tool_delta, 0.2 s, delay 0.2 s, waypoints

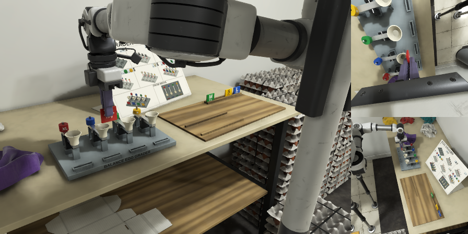R -176 276 687, 0 100 1, 59 0 -81, 4. Base. Camera 423, 0 39 92, 100 -1 0

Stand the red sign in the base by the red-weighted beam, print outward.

R425522521501500494496 B501500500
